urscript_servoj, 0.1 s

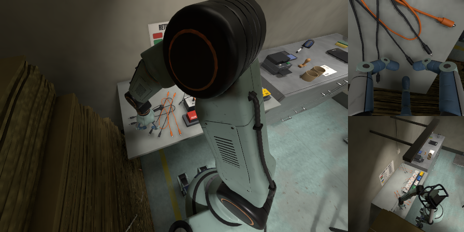R joints -30 23 113 -7 37 -128, 371 227 913, 0 0 -100, -96 28 0, 33, tips 0 -24 133, 21 12 133, -22 12 132. Torso joints 268. Base. Camera 39 189 1503, 51 -17 -85, -31 -95 0
servoj([-0.5293, 0.3994, 1.9731, -0.1178, 0.6468, -2.2384])
rq_move(196)
set_thumb([0.000, -0.024, 0.133])
set_index([0.021, 0.012, 0.133])
set_middle([-0.022, 0.012, 0.132])
set_torso([0.268])
set_base([0.000, 0.000, 0.0000])

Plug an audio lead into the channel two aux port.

servoj([-0.5094, 0.4455, 1.9789, -0.1234, 0.5929, -2.2494])
rq_move(208)
set_thumb([0.000, -0.021, 0.133])
set_index([0.018, 0.010, 0.133])
set_middle([-0.018, 0.010, 0.132])
set_base([0.000, 0.000, 0.0001])
